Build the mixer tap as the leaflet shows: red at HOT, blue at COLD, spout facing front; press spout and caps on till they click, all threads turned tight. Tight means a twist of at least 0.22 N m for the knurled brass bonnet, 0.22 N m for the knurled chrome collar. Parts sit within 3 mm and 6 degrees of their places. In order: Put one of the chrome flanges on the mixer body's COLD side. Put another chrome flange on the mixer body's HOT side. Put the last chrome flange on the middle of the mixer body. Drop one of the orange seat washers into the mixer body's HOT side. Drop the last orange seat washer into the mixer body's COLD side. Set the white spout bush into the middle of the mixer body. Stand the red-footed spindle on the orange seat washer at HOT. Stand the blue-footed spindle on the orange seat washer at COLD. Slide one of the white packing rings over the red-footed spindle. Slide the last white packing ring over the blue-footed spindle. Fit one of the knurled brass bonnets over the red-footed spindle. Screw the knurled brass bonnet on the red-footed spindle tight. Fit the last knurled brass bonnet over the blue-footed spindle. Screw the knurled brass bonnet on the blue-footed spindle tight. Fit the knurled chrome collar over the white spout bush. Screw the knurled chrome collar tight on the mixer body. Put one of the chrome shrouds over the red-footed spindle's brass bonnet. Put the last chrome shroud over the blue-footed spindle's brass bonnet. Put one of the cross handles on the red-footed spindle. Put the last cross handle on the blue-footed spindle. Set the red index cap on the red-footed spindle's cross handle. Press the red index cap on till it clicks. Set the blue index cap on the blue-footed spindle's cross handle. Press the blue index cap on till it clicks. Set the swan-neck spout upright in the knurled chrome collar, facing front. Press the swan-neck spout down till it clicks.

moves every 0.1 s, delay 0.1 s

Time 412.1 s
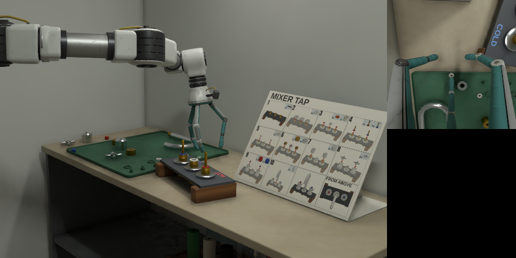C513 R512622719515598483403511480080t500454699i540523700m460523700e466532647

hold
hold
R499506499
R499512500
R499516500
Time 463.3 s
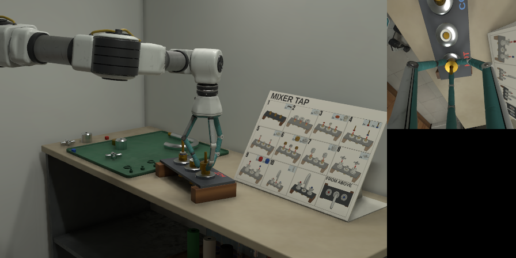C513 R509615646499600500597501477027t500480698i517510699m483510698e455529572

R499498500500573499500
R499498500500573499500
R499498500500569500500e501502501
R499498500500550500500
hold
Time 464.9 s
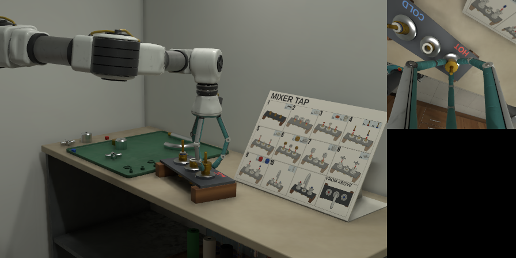C513 R509615646500600500564500423033t500477698i519512699m479511699e455529572

R499499499500428500500
R499498499500428500500m498501500
R498498499500427500500e502500502
R498498500500427500500
R498499500500427500500i501500500e502502502
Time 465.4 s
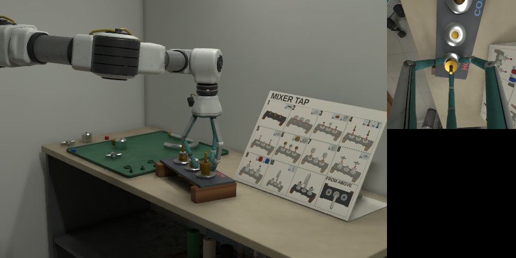C513 R510615646500600500599500516044t500472699i524514699m475514699e455529572

R498499499500428500500
R498499500500428500500
R499498500500428500500e502501502
R499498500500428500500
R499498499500427500500
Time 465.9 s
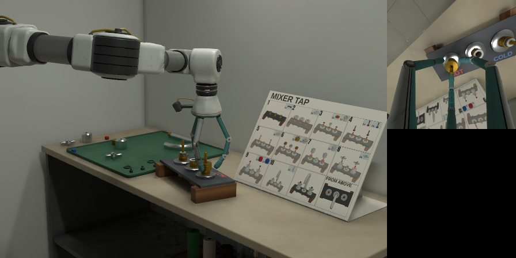C513 R509615646500600500545500589045t500472699i525514699m475514699e455529572

R498498499500427500500e502501502
R498499499500427500500
R498499500500428500500
R499499500500428500500
R498498500500428500500e502501502
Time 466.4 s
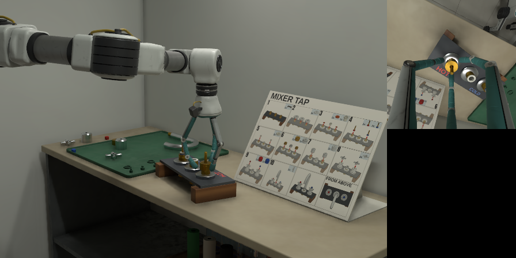C513 R509615646500600500437500578045t500472699i525514699m475514699e455529572

R499498500500428500500
R499498499500428500500
R499499499500427500500
R498498499500427500500e501502500
R498498500500431500500
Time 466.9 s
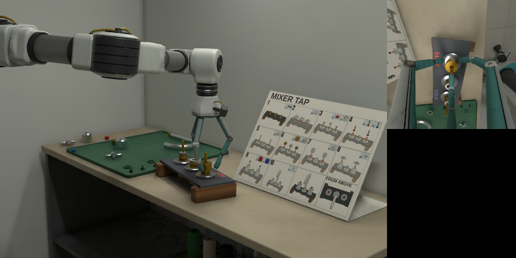C513 R509615646500600500401500485045t500472699i525514699m475514699e455528572

R498498500500451500500
R499499499500473500500
hold
hold
hold
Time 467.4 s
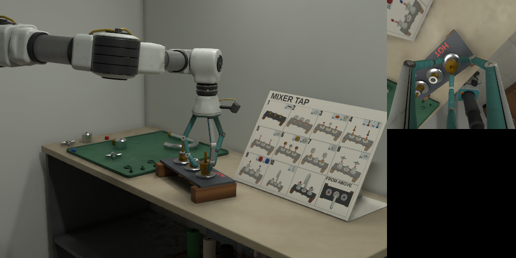C513 R509615646500600500430500428045t500472699i525514699m475514699e455529572

R498498500
Rt500504500i496498500m504498500
hold
Rt500504500i496498500m504498500
Rt500504500i496498500m504498500
Rt500504500i496498500m504498500
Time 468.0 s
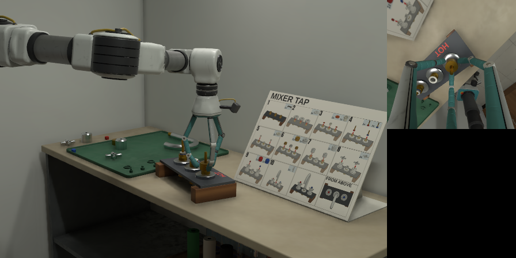C513 R509615646500600500430500428036t500476699i521512699m479512699e455529572

Rt500499500i499500500m500500501
Rt500510497i485492495m514492495
Rt500523492i471483487m529483487
Rt500523492i470483487m530483487
Rt500521493i473484488m527484488
Rt500521493i472483488m528483488
Rm529483487
Rt500522492i471483487m530482487
Rt500523492i470482486m530482486
R498498500500513500500i469482486m531481486
R498498500500535499500t500524491i469481485m532481485
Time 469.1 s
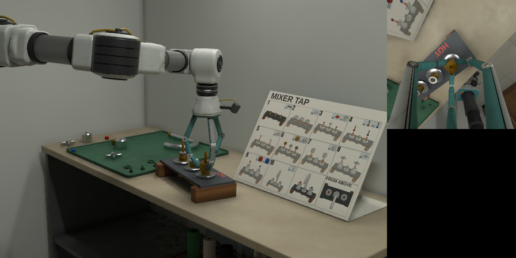C513 R509615646500600500430500429027t500480698i517510699m482511699e455529572

R498498499500556499500
R498498499500567499500i467483485m531479485e501502500
R499498499501571500500
R499498499500572500500
R499498500500573500500
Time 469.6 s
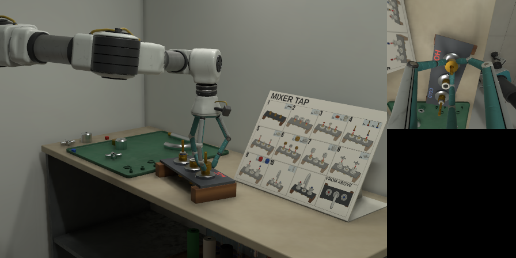C513 R509615646500600500400500491027t500480698i518509699m483511699e455529572

R498498500500573500500e502502502
R498498500500573499500
R498498500500573499500i466484485m530478486
R498498500500573500500e502502502
R499498500500573500500
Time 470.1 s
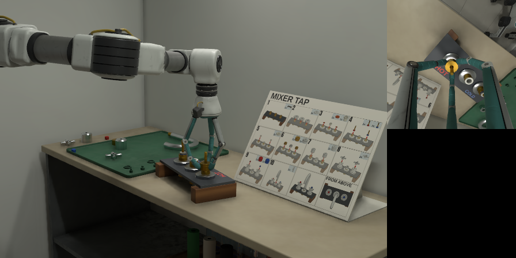C513 R509615646500600500435500576027t500480698i518509699m483511699e455529572

R499498500500573500500
R499498500500573500500t500527490i463482483m534477483
R499498500500573500500t500529489i460481481m536475481e502501502
R499498500500573500500
R499498500500573500500i461481481
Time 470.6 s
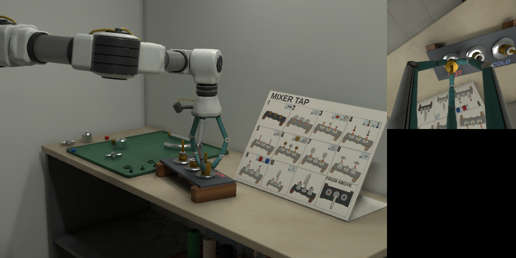C513 R509615646500600500543500591027t500480698i517510698m483511699e455529572

R499498499499573500500m537476481e502502501
R499498499499573500500
R499498499500573500500
R499498499500573499500e502502501
R499498499500573499500
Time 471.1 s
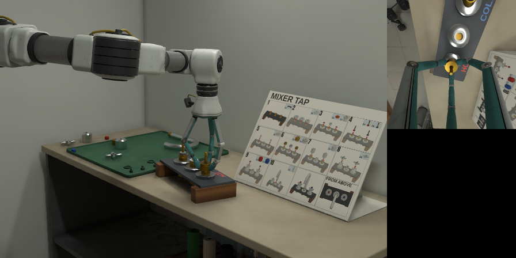C513 R509615646499600500600501508027t500480698i517510698m482510699e455529572

R499498499500573500500
R499498499500573500500e502501501
R499498499500573500500
R498498499500573500500
R498498499500560500500
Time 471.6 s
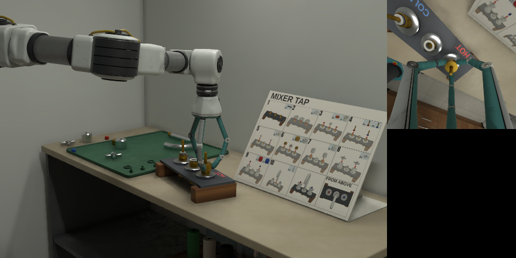C513 R509616646500600500565500424027t500480698i517510698m482510699e455530572

R498498499500538500500
Re502502502
hold
hold
hold
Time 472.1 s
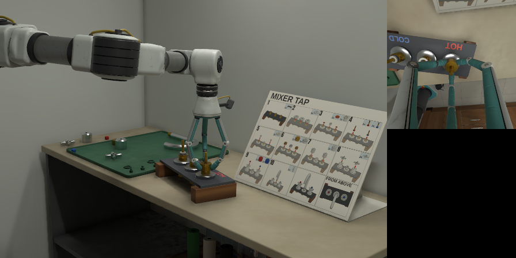C513 R509616646500600500506500400027t500480698i517510698m482510699e455529572

R498498500500498500500t500522492i471484487m529481487
R498498500500494500500t500508498i490495497m510493497
R498498500500474500500t500499500i501500500m499500500
R498498499500453500500t500499500i501500500m499501500e502500502
R498498499500436500500t500499500i501500500m499502500
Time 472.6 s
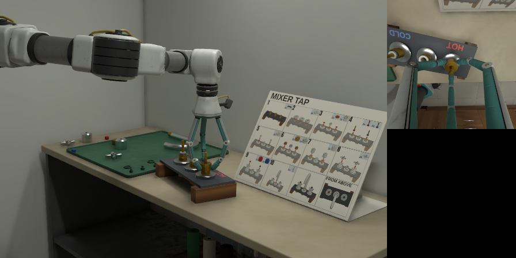C513 R509615646500600500515500401030t500479698i517511699m481510699e455529572

R499498499501430500500t500498500i501500500m499502500
R499498500501428500500t500495500i505502500m496503500e502500502
R499499500500428500500t500494501i507503500
R498499500500428500500t500496501i505502500m497502500e502502502
R498499500500428500500
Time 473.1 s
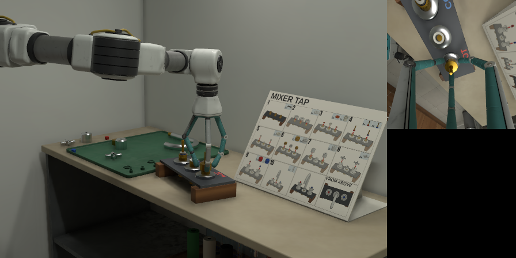C513 R509615646500600500594500465043t500472699i524514699m476514699e455529572

R498498499500428500500m499500500
R499498499500427500500e502500502
R499498499500427500500
R499499500500427500500
R498498500500428500500e502501502
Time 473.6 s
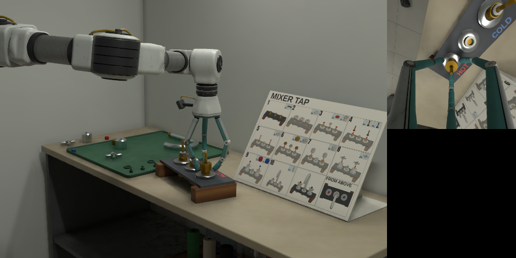C513 R509615646500600500577500564045t500472699i525515699m475514699e455529572

R498498500500428500500
R498498499500428500500
R499499499500428500500e502501502
R499499499500428500500
R499499500500427500500
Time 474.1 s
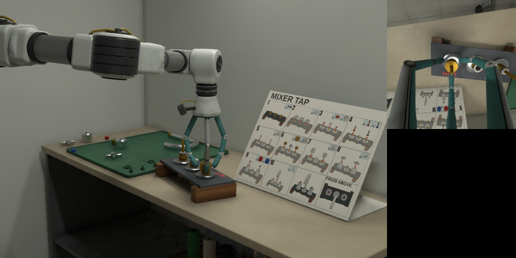C513 R509615646500600500495500600045t500472699i525515699m475514699e455529572

R498498500500427500500e502501502
R498498500500427500500
R498498500500428500500
R499499499500428500500
R499499499500428500500e502501502
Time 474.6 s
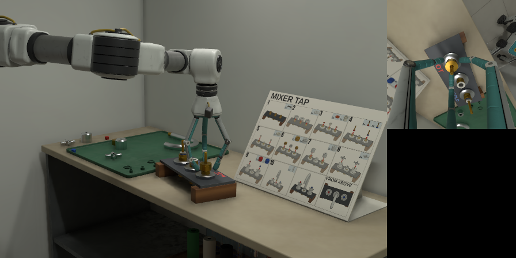C513 R509615646500600500407500536045t500472699i525515699m475514699e455529572

R499498500500428500500
R499498500500428500500
R498498499500431500500
R498499499500450500500
hold
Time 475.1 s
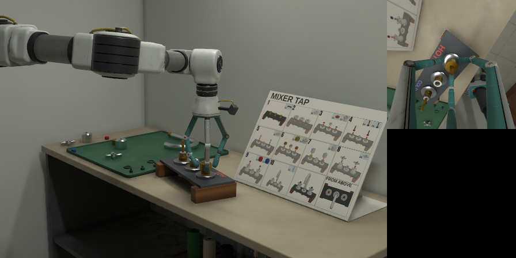C513 R509615646500600500420500440045t500472699i525515699m475514699e455528572

hold
hold
hold
Rt500502500i498499500m502499500
Rt500504500i494496500m504498500
Rt500504500i492495500
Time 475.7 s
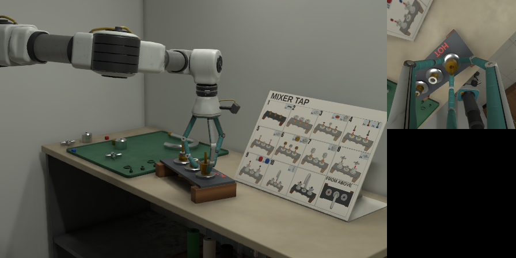C513 R509616646500600500430500429042t500473699i524514699m476514699e455528572

Rt500504500i497498500m504498500
Rt500504500i497498500m504498500
Rt500504500i501501500m504498500
Rt500505499i492495498m508496498
Rt500517494i476487491m522487491
Rt500526490i465480484m534480484
hold
Rt500523491i467481485m532482485
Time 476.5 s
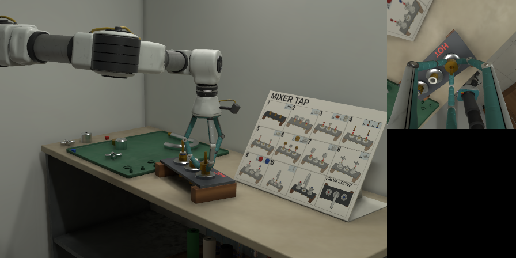C513 R509616646500600500430500429027t500481698i517510699m482510699e455528572

hold
Rt500523491i467481484m533482485
hold
R498497500501503500500e500504499
R498497500501523500500e500504500
R498497500500546499500
R498498500500564499500i465482484
R498498500500571499500t500519494i471486488m527484489e502502502
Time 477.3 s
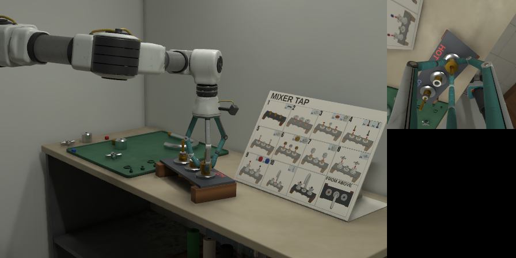C513 R509616646500600500416500445027t500481698i518509699m483511699e455529572

R499498500500574500500
R499498500500574500500
R499498500500574500500i470486488
R498498500500574499500t500520493i468485486m528483487e501500501
R498498500500574499500t500523492i464483484m532481485
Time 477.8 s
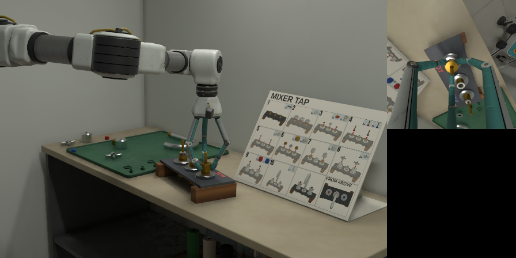C513 R509616646500600500416500554027t500480698i518509699m483511699e455528572

R499498500500574499500t500519494i470487488m526484489e502503502
R499498500500574500500
R499498500500574500500
R499498500500574500500t500522492i466484485m531483486e502501502
R499498500500574500500t500525490i463482482m535481483
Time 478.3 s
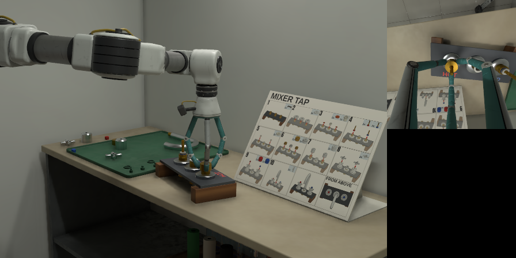C513 R509616646500600500506500600027t500480698i518509699m482510699e455529572

R499498500500575500500t500529489i459480480m538479481
R499498500500575499500e502501502
R499497500500574499500
R499497500500574500500e502503502
R499498500500574500500
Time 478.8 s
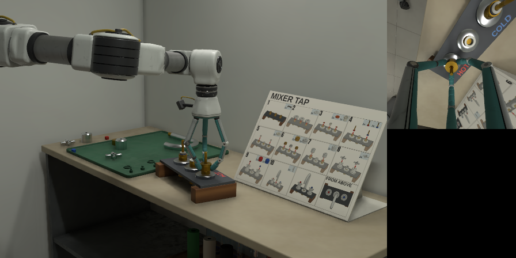C513 R509616646500600500590500543027t500481698i517509699m482510699e455529572

R499498500500570500500
R499497499500551500500
hold
R499498499500510500500
hold
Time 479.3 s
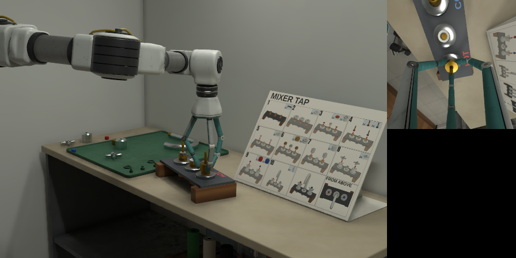C513 R509616646500600500595501470027t500481698i517509699m482510699e455529572

hold
hold
R499497499500515500500t500536485i449475471m548473472e502503502
R499497499500528500500t500538483i447474468m550472469
R499497499500528500500m551472469
R499497499500517500500t500538483
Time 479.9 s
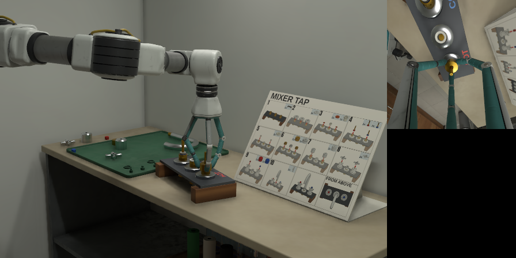C513 R509616646500600500590500456026t500481698i517509699m483510698e455529572

hold
hold
hold
R499497499500516500500i446474467m550471469
R499497499500529500500
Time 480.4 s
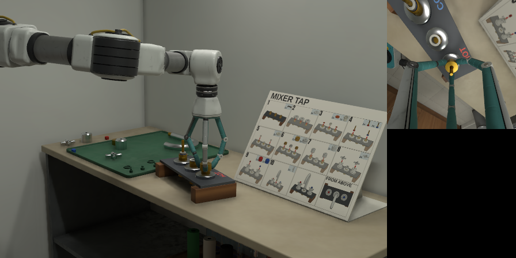C513 R509616646500600500583500444026t500481697i517509699m483510698e455529572

R499497499500528500500
R499497499500517500500
hold
hold
Ri445475467
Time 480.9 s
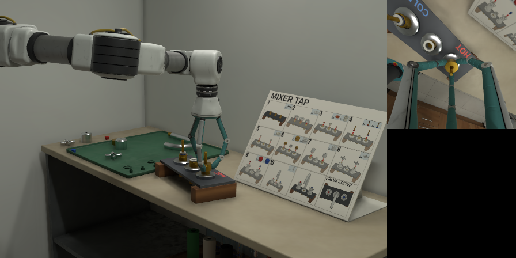C513 R509616646500600500564500423026t500481697i518509698m483511698e455529572

hold
R499497499500505500500e502503502
R499497499500513500500e501503501
R499497499500516500500
R499497499500512500500
Ri445476467m550470469
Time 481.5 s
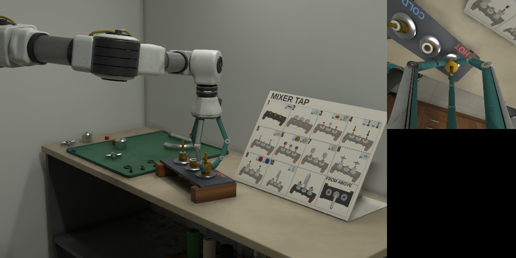C513 R509616646500600500555500417026t500481697i518509698m483511698e455530572

hold
hold
R499497499500509500500
R499497499500517500500t500537484i444477467m550469469
R499497499500516500500
